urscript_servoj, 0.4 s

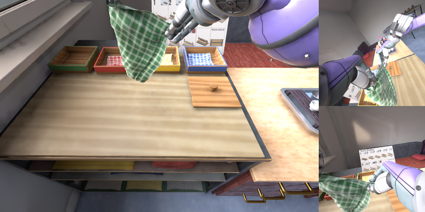R joints 116 36 -62 119 45 -87 110, 582 -28 281, 33 55 -77, 90 -44 7, 0, tips 17 43 124, 22 53 126, 5 43 123, -12 47 122. L joints 125 36 -50 77 103 -85 -24, 586 104 359, 8 -20 -98, -35 91 -21, 0, tips 14 -41 125, 22 -51 126, 3 -52 127, -13 -48 122. Torso joints 298. Base. Head 0 50. Camera 197 0 435, 64 0 -77, 0 -100 0
servoj([2.0254, 0.6357, -1.0888, 2.0736, 0.7795, -1.5253, 1.9275]) # right
rq_move(255) # right
set_thumb([0.017, 0.043, 0.124]) # right
set_index([0.022, 0.053, 0.126]) # right
set_middle([0.005, 0.043, 0.123]) # right
set_ring([-0.012, 0.047, 0.122]) # right
servoj([2.1889, 0.6279, -0.8680, 1.3465, 1.7972, -1.4903, -0.4105]) # left
rq_move(255) # left
set_thumb([0.014, -0.041, 0.125]) # left
set_index([0.022, -0.051, 0.126]) # left
set_middle([0.003, -0.052, 0.127]) # left
set_ring([-0.013, -0.048, 0.122]) # left
set_torso([0.298])
set_base([0.000, 0.000, 0.0000])
set_head([0.0016, 0.8723])

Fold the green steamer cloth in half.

servoj([2.2301, 0.5638, -1.1125, 1.9567, 0.9137, -1.7976, 1.7755]) # right
set_thumb([0.022, 0.085, 0.099]) # right
set_index([0.018, 0.024, 0.112]) # right
set_middle([0.006, 0.034, 0.117]) # right
set_ring([-0.012, 0.048, 0.122]) # right
servoj([2.1347, 0.6811, -0.9050, 1.5258, 1.6647, -1.3669, -0.1752]) # left
set_thumb([0.021, -0.084, 0.098]) # left
set_index([0.018, -0.024, 0.112]) # left
set_middle([0.005, -0.036, 0.118]) # left
set_head([0.0006, 0.8725])
